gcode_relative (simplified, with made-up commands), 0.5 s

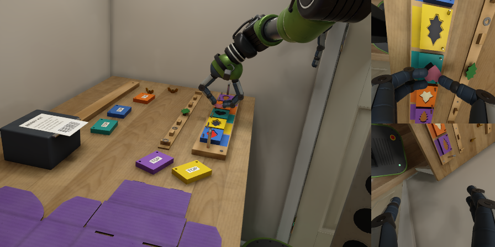R 230 -225 207, 41 0 -91, 91 0 41, 126, tips 0 -75 146, 12 74 147, -12 74 147. L 333 63 50, 5 3 -100, 90 43 6, 17, tips 0 18 129, 12 -17 130, -12 -16 130. Base. Camera -105 880 373, 52 -76 -39, -80 -59 9

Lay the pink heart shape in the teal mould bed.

T1 G91 G1 X0.1 Y-0.3 Z-0.1
T2 G91 G1 X-0.7 Y-1.0 Z-5.0 A0.0 B0.0 C0.0 S15.8
